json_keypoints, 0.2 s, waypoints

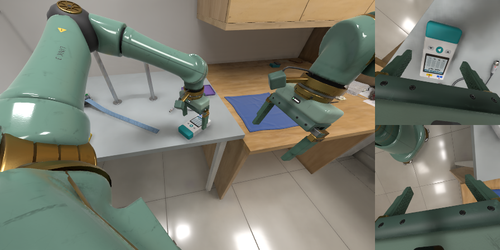R 503 52 168, -18 13 -97, 58 82 0, 110. L 508 316 60, 7 0 -100, 7 100 1, 102. Camera 197 57 421, 52 49 -70, 69 -72 0
{"right": {"points": [524.9, 36.1, 285.1, 465.7, -1.5, 168.0, 540.6, 104.8, 168.2]}, "left": {"points": [499.9, 315.3, 180.2, 511.9, 376.9, 60.9, 503.7, 254.7, 59.9]}}

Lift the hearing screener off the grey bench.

{"right": {"points": [525.4, 36.2, 284.7, 466.1, -1.3, 167.7, 541.0, 104.9, 167.8]}, "left": {"points": [500.1, 316.4, 158.5, 511.8, 376.5, 39.1, 503.7, 256.8, 38.4]}}
